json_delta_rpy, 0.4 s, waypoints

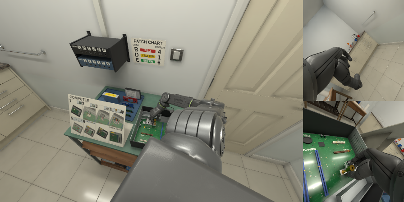R 305 -495 84, -1 -1 -100, 60 80 -1, 13, tips 12 26 105, 20 53 105, 5 51 105, -8 34 55, -18 33 50. L 531 300 377, 41 8 -91, -90 15 -40, 28, tips 13 -11 91, 13 -67 92, 5 -36 62, -8 -34 55, -18 -33 50. Base. Head -60 46. Camera 93 -71 773, 35 -61 -72, -87 -50 0

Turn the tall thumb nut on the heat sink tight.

{"right": {"position": {"x": -1.2, "y": 0.3, "z": -0.4}, "rotation": {"roll": -0.4, "pitch": -0.1, "yaw": -51.8}, "grip": 0.00, "thumb": {"thumb_x": 2.1, "thumb_y": 14.2, "thumb_z": -4.4}, "index": {"index_x": -1.1, "index_y": -7.1, "index_z": -2.1}, "middle": {"middle_x": 0.0, "middle_y": -4.1, "middle_z": -2.2}, "ring": {"ring_x": 0.0, "ring_y": 0.5, "ring_z": -2.5}, "little": {"little_x": 0.8, "little_y": 0.5, "little_z": -3.0}}, "left": {"position": {"x": -1.0, "y": -0.1, "z": 0.5}, "thumb": {"thumb_x": -0.8, "thumb_y": 0.6, "thumb_z": 0.1}, "index": {"index_x": -0.2, "index_y": -0.1, "index_z": 0.0}, "middle": {"middle_x": 0.0, "middle_y": 0.0, "middle_z": 0.1}, "little": {"little_x": 0.2, "little_y": 0.0, "little_z": 0.1}}, "head": {"pan": 0.1, "tilt": 0.0}}
